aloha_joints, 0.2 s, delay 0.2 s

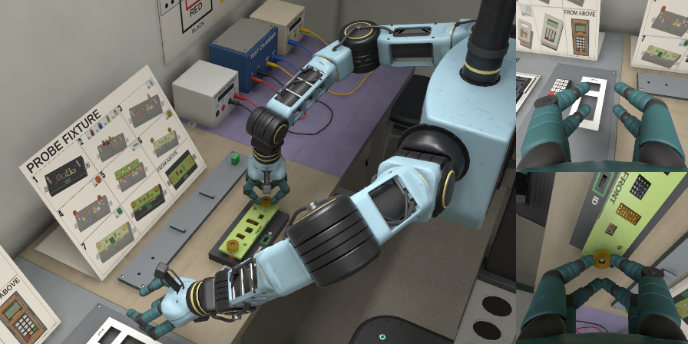R joints 79 -3 -99 75 76 -85 51, 434 69 63, 7 -12 -99, 87 49 0, 18, tips 18 -17 130, 19 18 131, -19 5 127, -19 -5 126. L joints -10 115 -41 119 150 30 54, 458 491 111, 80 15 -58, 18 -98 0, 32, tips 19 24 131, 19 -24 131, -19 -24 131, -19 24 131. Torso joints 709. Base. Camera -65 999 1080, 36 -65 -67, -87 -49 0
[-0.175, 2.005, -0.712, 2.079, 2.625, 0.519, 0.936, 0.29, 0.019, 0.024, 0.131, 0.019, -0.024, 0.131, -0.019, -0.024, 0.131, -0.019, 0.024, 0.131, 1.385, -0.053, -1.724, 1.312, 1.334, -1.491, 0.892, 0.16, 0.018, -0.017, 0.130, 0.019, 0.018, 0.131, -0.019, 0.005, 0.127, -0.019, -0.005, 0.126, 0.709, 0.000, 0.000, 0.000]

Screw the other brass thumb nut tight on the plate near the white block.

[-0.181, 1.996, -0.706, 2.072, 2.625, 0.517, 0.932, 0.29, 0.019, 0.025, 0.131, 0.019, -0.025, 0.131, -0.019, -0.023, 0.131, -0.019, 0.024, 0.131, 1.309, -0.072, -1.634, 1.230, 1.379, -1.574, 1.904, 0.03, 0.019, 0.005, 0.120, 0.018, -0.014, 0.114, -0.019, -0.013, 0.116, -0.019, 0.012, 0.116, 0.710, 0.000, 0.000, 0.000]
